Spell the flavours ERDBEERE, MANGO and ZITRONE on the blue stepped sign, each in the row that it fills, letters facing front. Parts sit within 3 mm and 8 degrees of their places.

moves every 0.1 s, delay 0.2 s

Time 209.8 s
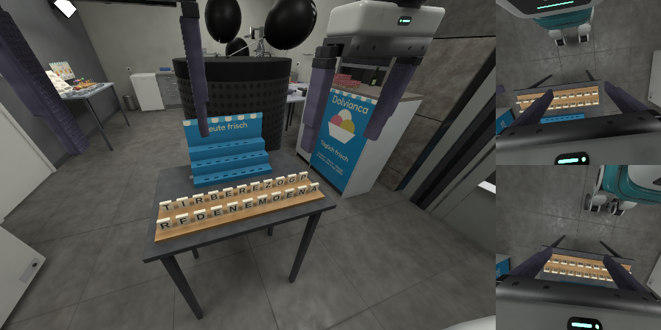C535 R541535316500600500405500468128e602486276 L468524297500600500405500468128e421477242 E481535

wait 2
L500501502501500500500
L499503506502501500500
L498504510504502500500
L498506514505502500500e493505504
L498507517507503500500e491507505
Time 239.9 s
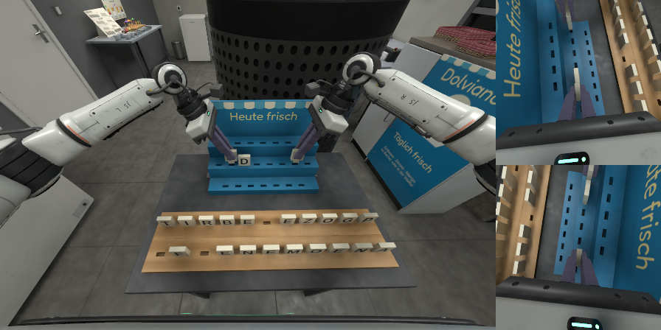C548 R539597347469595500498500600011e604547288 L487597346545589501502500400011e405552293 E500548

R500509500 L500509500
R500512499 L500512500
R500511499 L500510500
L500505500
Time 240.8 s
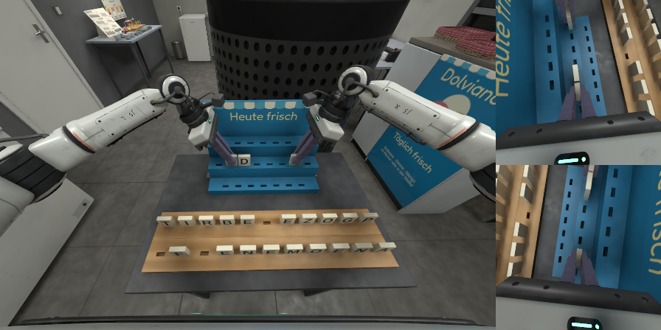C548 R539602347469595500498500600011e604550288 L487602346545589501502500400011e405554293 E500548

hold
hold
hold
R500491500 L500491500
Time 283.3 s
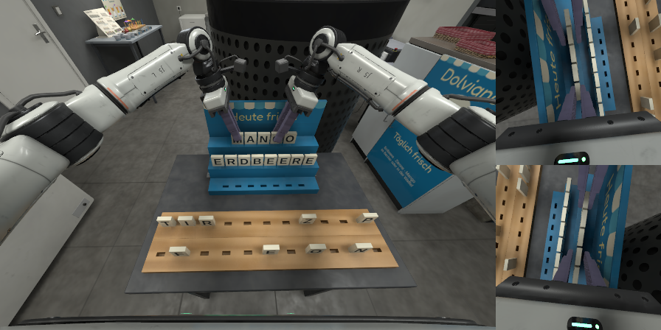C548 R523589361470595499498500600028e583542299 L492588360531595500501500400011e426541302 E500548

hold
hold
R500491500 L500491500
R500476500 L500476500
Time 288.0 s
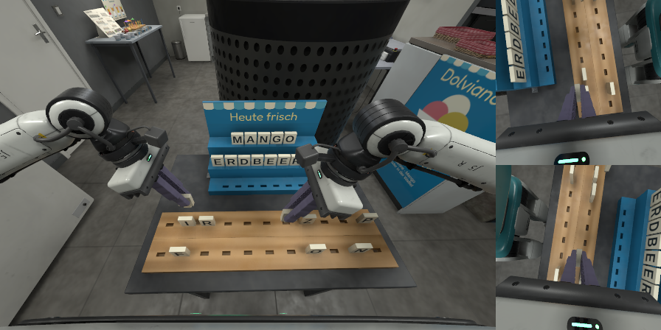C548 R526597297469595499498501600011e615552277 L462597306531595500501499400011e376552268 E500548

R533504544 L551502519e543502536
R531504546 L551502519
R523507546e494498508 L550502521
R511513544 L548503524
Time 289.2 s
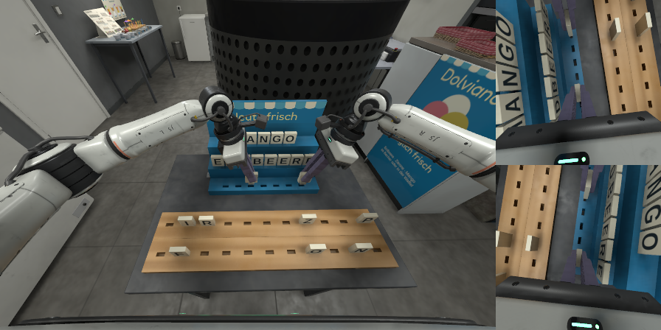C548 R545609333469595500499500600011e615554277 L504608333531595500501500400011e418557297 E500548

hold
hold
R500502500 L500502499
R500504500 L500504499
R500506500 L500507500
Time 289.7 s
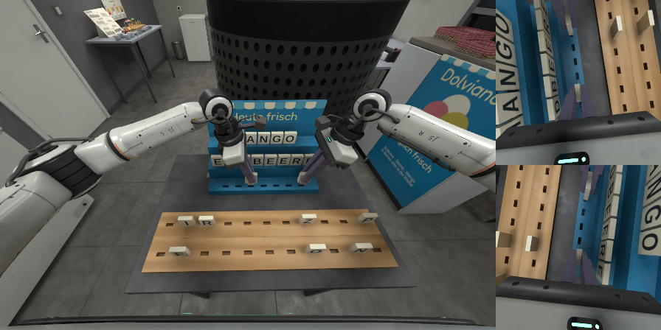C548 R545609333469595500499500600011e615554277 L504609333531595500501500400011e418558297 E500548

R500508500 L500508501
R500511499 L500510500
R500512500 L500511500
R500507500 L499508500
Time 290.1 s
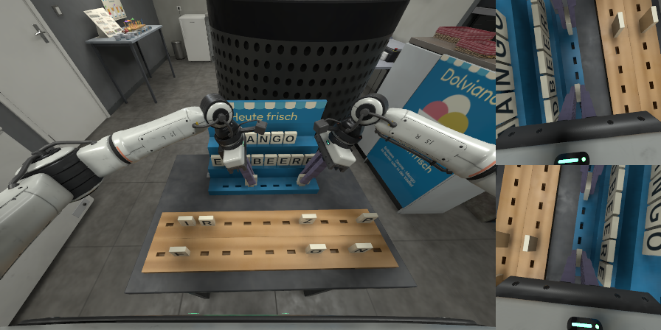C548 R545612333469595500499500600011e615555277 L504612333531595500501500400011e418559296 E500548

hold
R500501500
hold
R500501500500500500517 L500502500500500501517
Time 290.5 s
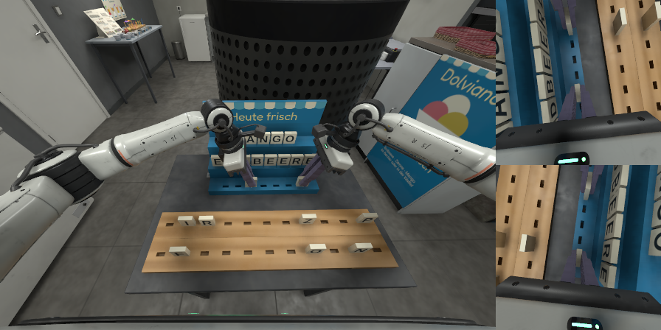C548 R545615334469595500499500600011e615556277 L504615333531595500501500400011e417560296 E500548

hold
hold
hold
hold
hold
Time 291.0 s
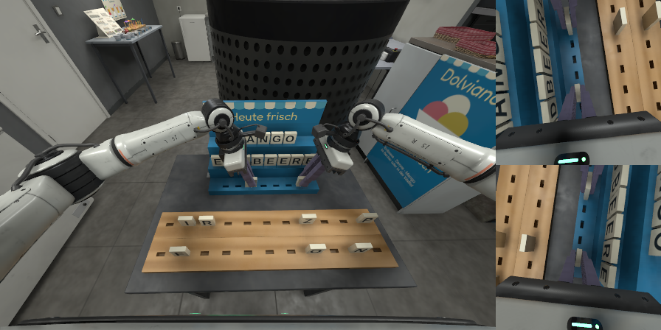C548 R545615333469595500499500600026e615556277 L504615333531595501501500400012e418560296 E500548

R500497500
R500485500 L500499500
R501472499 L500497500
R504466490 L500483500
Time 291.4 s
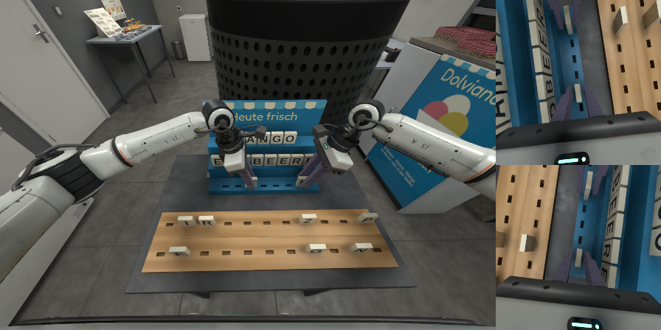C548 R545615333469595500499500600028e615556277 L504615333530595500501500400028e418560296 E500548

R509469479 L501469498
R517482469 L507466487
R524495462 L514472476
R530501461 L524484468
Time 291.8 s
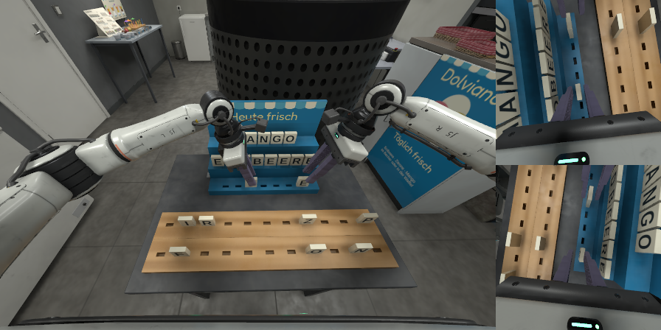C548 R547602329469595500499499600028e618551274 L504608332531595501501500400028e418557297 E500548

R533502464 L532495465
R534503466 L539501468
R535502467 L543502472
R532502471 L545501473
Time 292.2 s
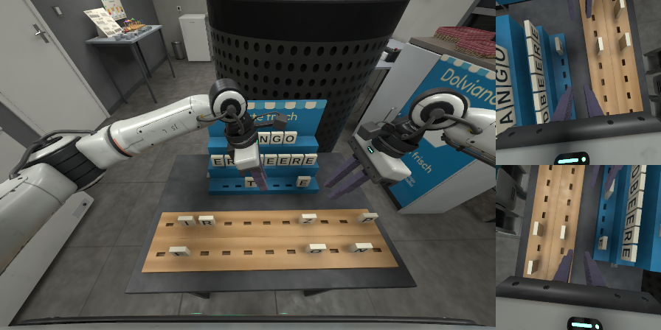C548 R559601313469595501499499600028e630548257 L513601320530595501502500400028e423554299 E500548

R526502475 L545502474
R519501482 L543508476
R513501488 L539516479
R507501494 L525526486
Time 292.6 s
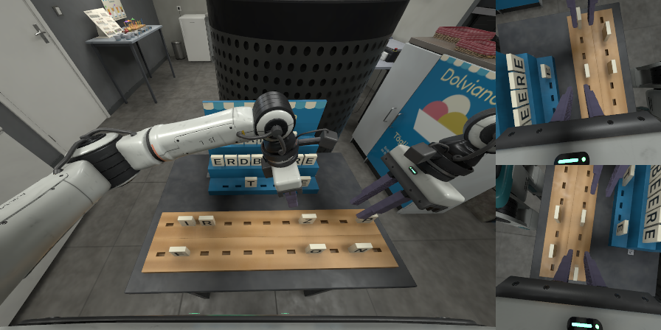C548 R573602300469595501499499600028e636540238 L533601308530595501501500400028e439554301 E500548

R502500498 L511532494
L502529499
L500520500
L500510500
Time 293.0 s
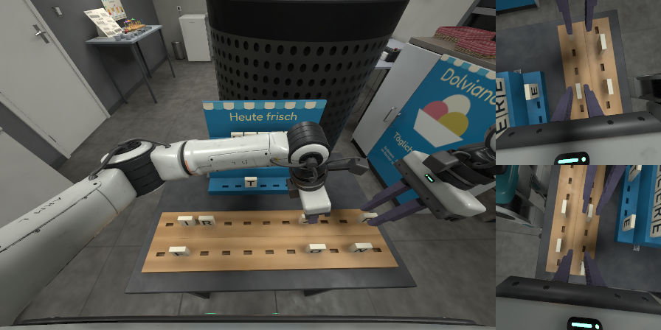C548 R576602297469595500499500600028e637538233 L544612301530595500501500400028e449559299 E500548

hold
hold
L499500500
L500500500500500500472
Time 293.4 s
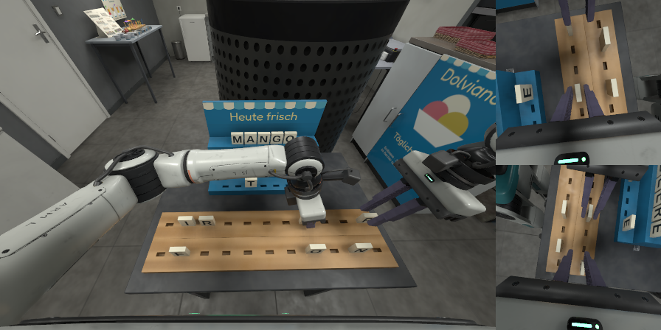C548 R576602297469595500499500600028e637538233 L544617301530595501502500400028e449561298 E500548

L500500500
hold
hold
hold
hold
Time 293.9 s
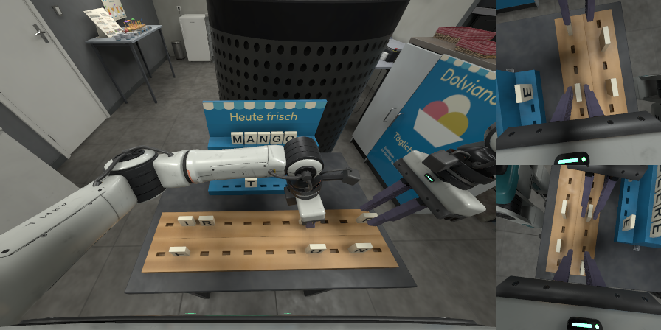C548 R576602297469595500499500600028e637538233 L544617301530595501501500400028e449561298 E500548

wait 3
L500499500
L500495500
L500483500
R500500498 L498471500
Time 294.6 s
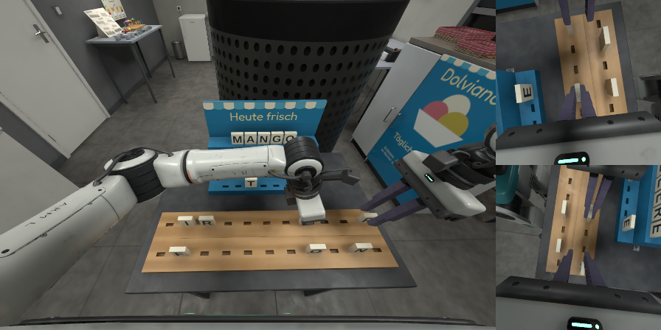C548 R576602297469595500499500600028e637538233 L544617301530595501502500400011e449561298 E500548

R497500490 L490461503
R493501479 L479459507
R488507469 L465470511e470491504
R487515465 L454485514
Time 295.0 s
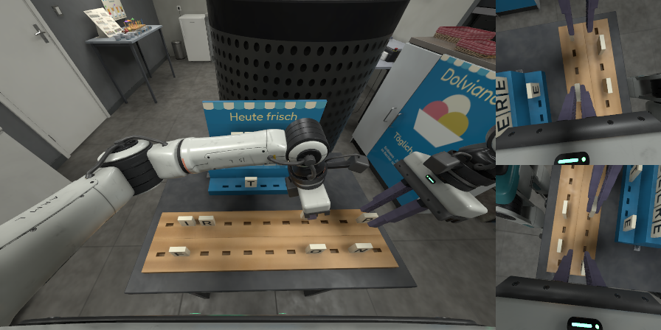C548 R576602295469595500499500600028e637537232 L542606302531595501502500400011e448556300 E500548

R491525475499499500500 L449496516
R496531489 L448501516
R499528498 L448503517
R500520500 L448503517
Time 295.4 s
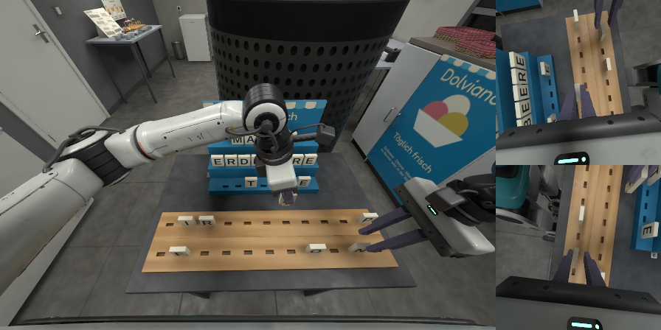C548 R572608283470595500499500600028e638533224 L524597308531595501502501400011e431554301 E500548

R500510500 L448502516
L448502517
L449503520
L454505524
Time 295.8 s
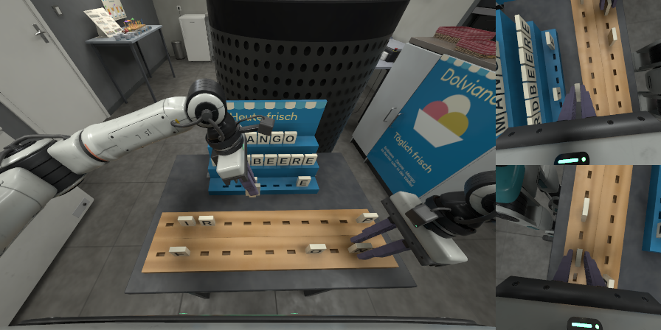C548 R571617282469595499498500600028e638534226 L501598315531595501501500400011e411554295 E500548

L470510531
L486516535
L496520525
L500521511
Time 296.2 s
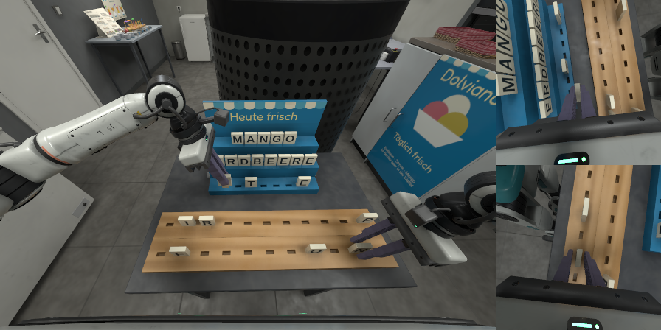C548 R571617282469595499498500600028e638534226 L483600326531595500501500400011e399555289 E500548

L501515502
L500508500
L500503500
hold
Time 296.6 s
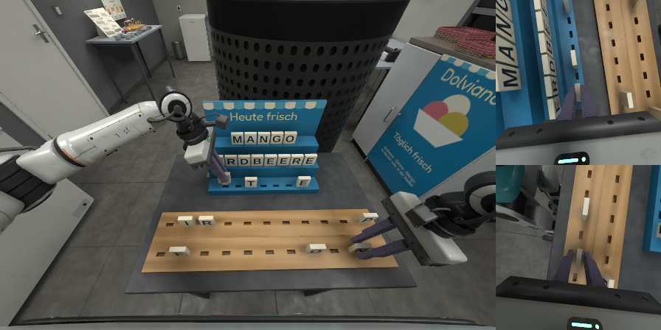C548 R571617282469595499498500600028e638534226 L482608332530595500501500400011e401557289 E500548

hold
R500500500500500500472
hold
hold
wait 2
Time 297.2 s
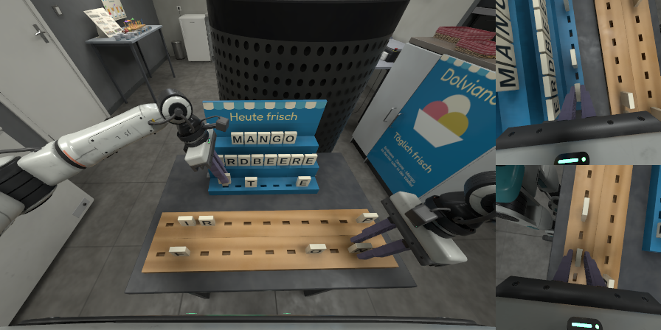C548 R571617282469595499498500600028e638534226 L482609332530595500501500400011e401558289 E500548

hold
hold
R500498500 L500502500
R500495500 L499504500
R500486500 L499506500
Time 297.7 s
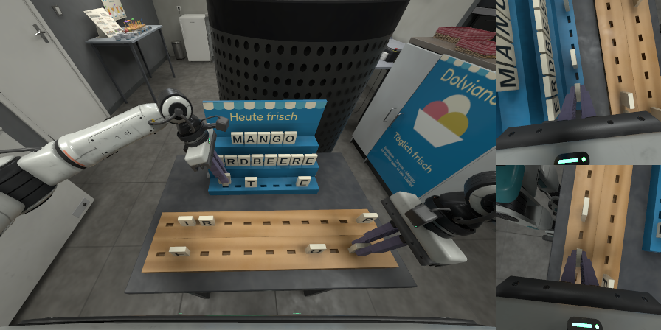C548 R571617282469595499498500600011e638534226 L482609332530595501501500400011e401558289 E500548

R500475501 L500508500
R496464505 L500511500
R490460511 L500512500
R480469522 L500508500
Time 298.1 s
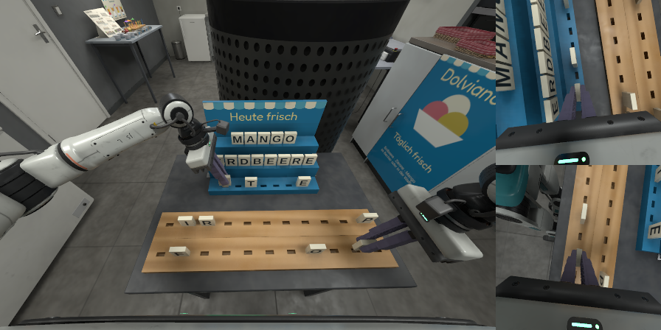C548 R571609282469595499498500600011e638533224 L482612332530595500501500400011e400559289 E500548

R472482531
R467493536e490524558
R466499537
R466501538
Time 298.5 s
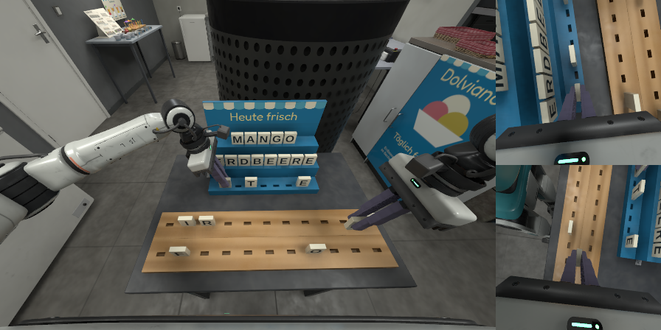C548 R561598293469595499498501600011e636540238 L482615332530595501501500400011e400560288 E500548

R466502537
R466502537
R467502537501501501500
R471504540
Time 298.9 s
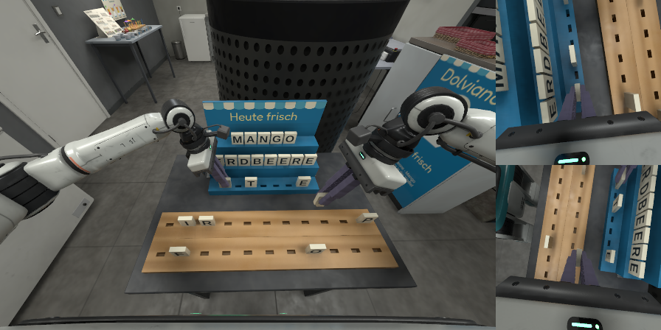C548 R547598309469595498498501600011e627548262 L482615332530595501501500400011e400560288 E500548

R476506542
R485511539
R495516533
R500520521
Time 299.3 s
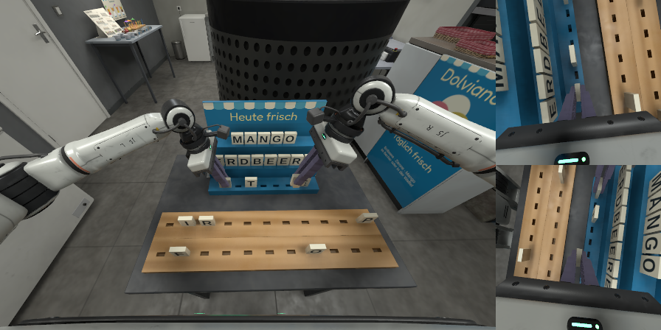C548 R535600326469595498498501600011e614552279 L482615332530595501501500400011e401560288 E500548

R501520508
R501514502
R501507500
R501503500
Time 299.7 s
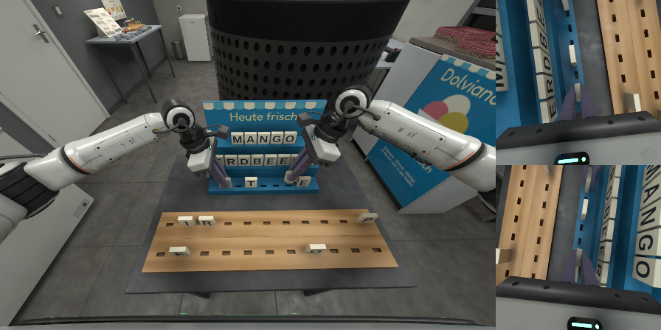C548 R534608333469595499499501600011e609555283 L482615332530595501501500400011e400560288 E500548

hold
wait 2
L500501500500500500517
hold
hold
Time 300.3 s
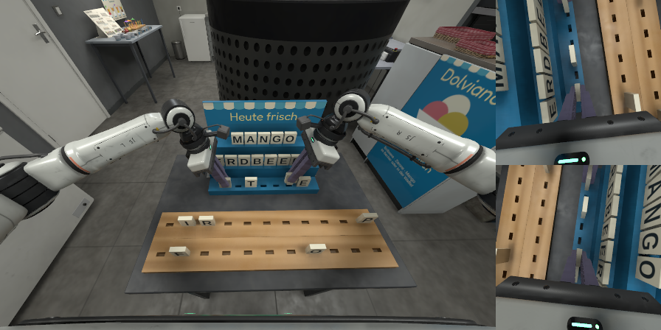C548 R534609333469595499499500600011e609556282 L482615332530595501501500400011e400560288 E500548

hold
R500500500 L500492500
R499502500 L500478500
R499505500 L499468495
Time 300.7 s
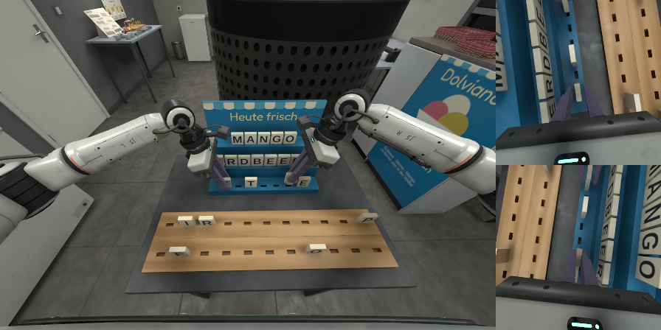C548 R534609333469595499499500600011e609556282 L482615332530595500501500400028e400560288 E500548

R500507500 L498467486
R500509500 L496475474
R500512500 L493489462
R500510499 L488499456
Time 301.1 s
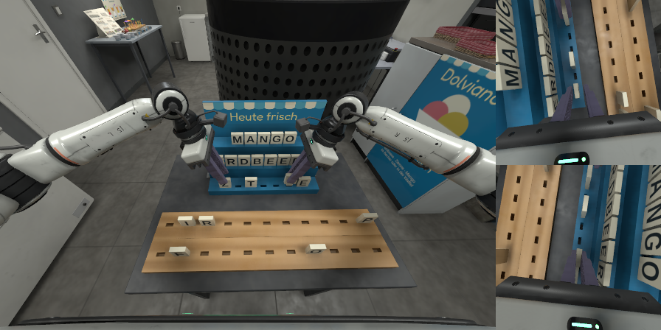C548 R534611333469595499499500600011e609557282 L481603329530595501502500400028e399555289 E500548

R500505500 L485503455499500499500
R500501500 L484508458
L485517463
L489526473
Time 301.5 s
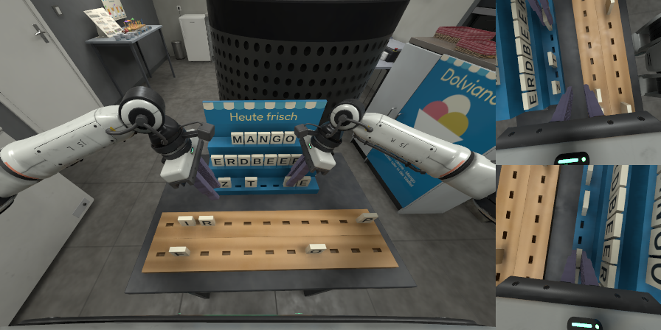C548 R534615333469595499499500600011e609558281 L476601312531595501502501400028e389555281 E500548

L495531487
L499529496
L500522500
L500513500
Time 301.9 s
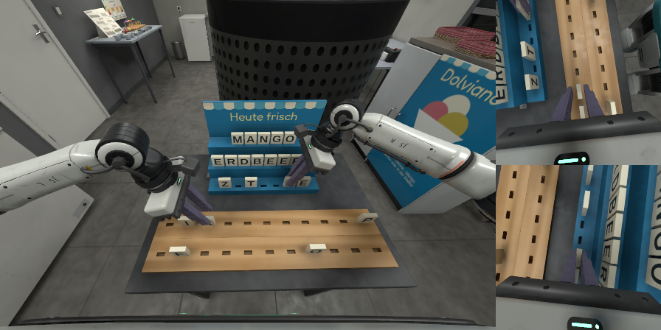C548 R534615333469595499499500600011e609558282 L472611300531595501502500400028e382559272 E500548

L500505500
hold
hold
R500501500500500500517 L500500501500500500472
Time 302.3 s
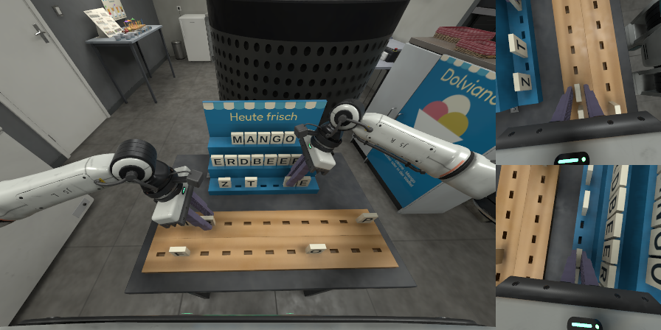C548 R534615333469595499499500600011e609558282 L472617300531595500502500400028e382561271 E500548

hold
L500500500
hold
hold
hold
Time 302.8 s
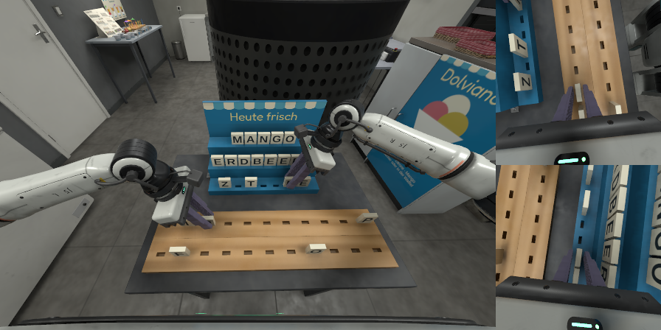C548 R534615333469595499499500600028e609558281 L472617300531595500502500400013e382561271 E500548

R500497500 L500499500
R500484500 L500498500
R500471498 L500495500
R502467489 L500485500
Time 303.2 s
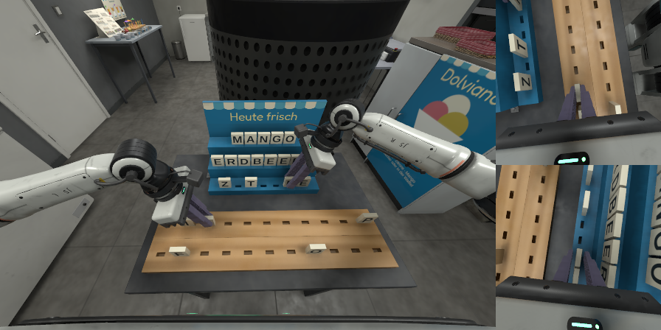C548 R534614333469595499499500600028e609558281 L472617300531595500502500400011e382561271 E500548

R504470477 L501473501
R508482465 L507463504
R512495456 L516460507
R516503453 L530470514
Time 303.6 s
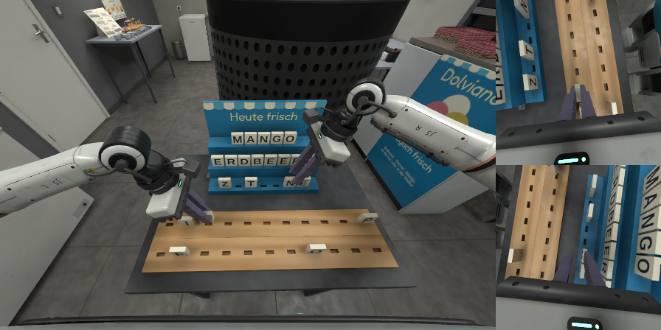C548 R535601326469595500499500600028e612553280 L472609301531595501502500400011e382559272 E500548

R517504454 L541483520
R516504459 L545494523
R514503465 L546500524
R510502474 L547502524
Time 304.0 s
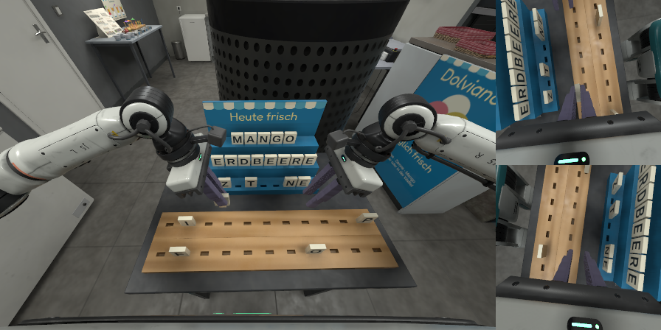C548 R542601307469595500499499600028e623552267 L486597307531595500501499400011e394556285 E500548

R506502483 L546503524
R503501492 L543504528
R501501497 L538506532
L523512536
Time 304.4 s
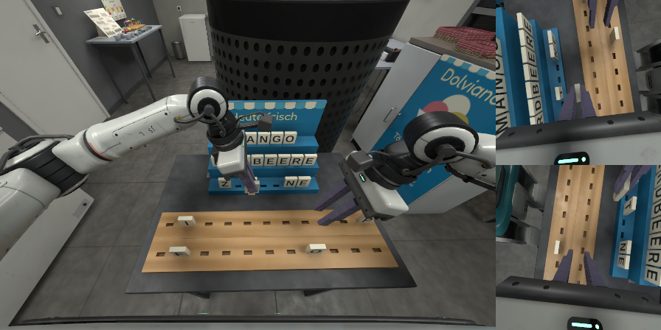C548 R546602297469595500499500600028e630550257 L506598318531595499501499400011e414555296 E500548

L508517535
L500520524
L500520510
L499515503
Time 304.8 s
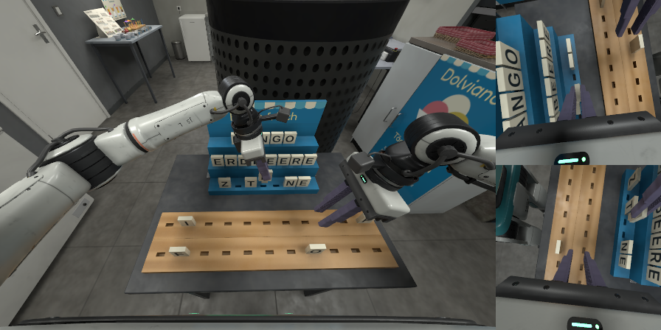C548 R546602296469595499499500600028e630549257 L515604332531595499501499400011e427555300 E500548

L499508501
hold
L500501500
hold
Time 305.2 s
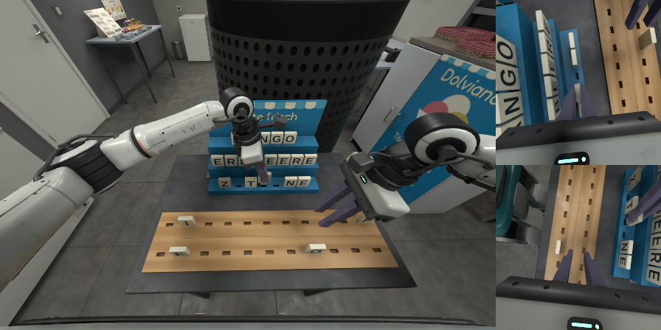C548 R546602296469595499499500600028e630550257 L515609333531595500502500400011e428557299 E500548

hold
L500502500
L500504500
L500507500
L500508500
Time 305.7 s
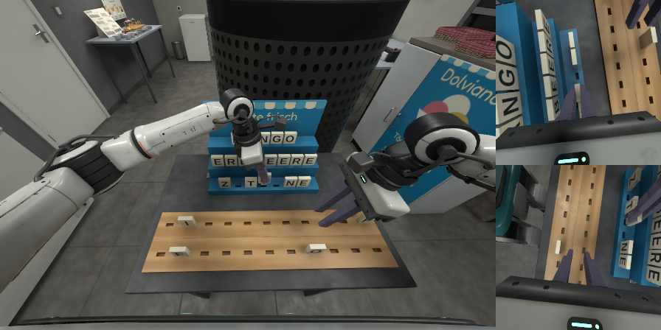C548 R546602296469595499499500600028e630550257 L515610333531595500502500400011e428558299 E500548

L499510500
L499512500
L500508500
L500503500
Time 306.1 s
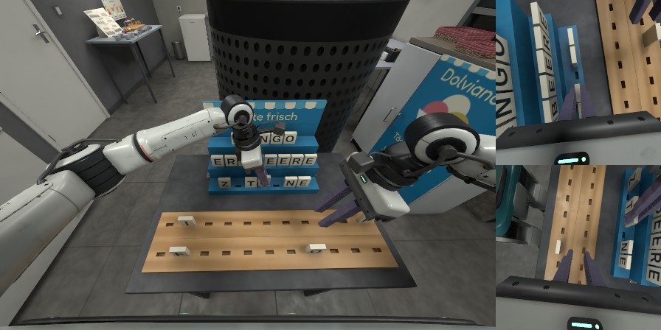C548 R546602296469595499499500600028e630550257 L515614333531595500502500400011e427559299 E500548

hold
hold
L500501500500500500517
hold
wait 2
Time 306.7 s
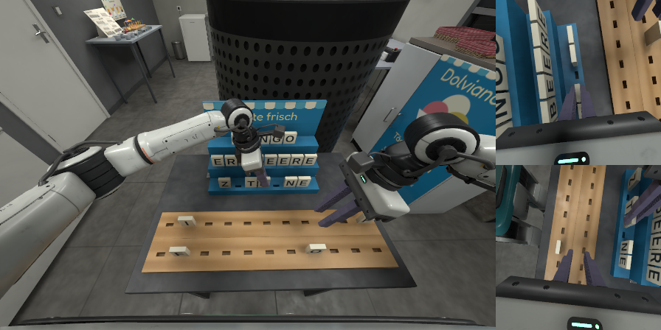C548 R546602296469595499499500600028e630550257 L515615333531595500502500400011e427560298 E500548

hold
hold
R498499495500500501500 L500490500
R496499485500500503500 L500474500
R493504473500500504500 L496465493
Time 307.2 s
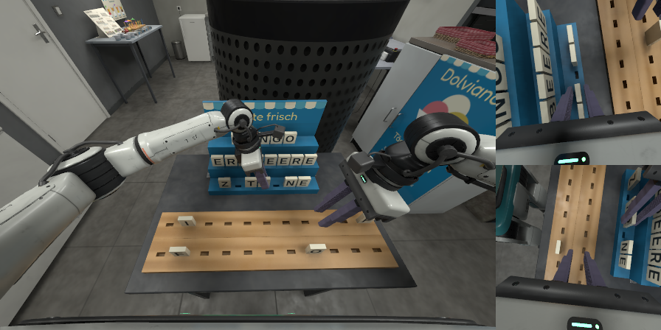C548 R546602296469595499499500600028e630550257 L514615333531595500502500400028e427560298 E500548

R491511464501500505500 L487468481
R491520469500500505500 L476479472
R494529483500499505500 L466491467
R497529495500499506500 L459499468
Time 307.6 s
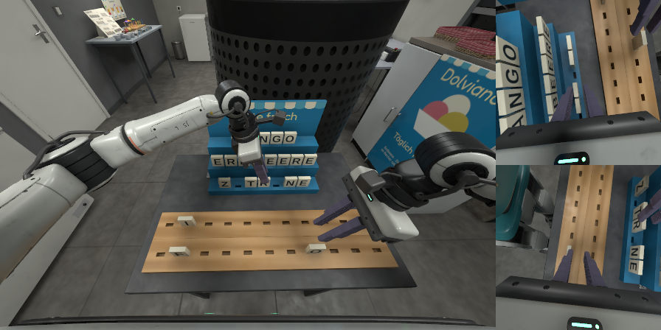C548 R543604286463593500499499600028e633548249 L512603329531595501502500400028e424555299 E500548

R499523499500500506500 L453502473
R500514500 L450502476
R500505501500500501500 L450502478499500501500
L450503478
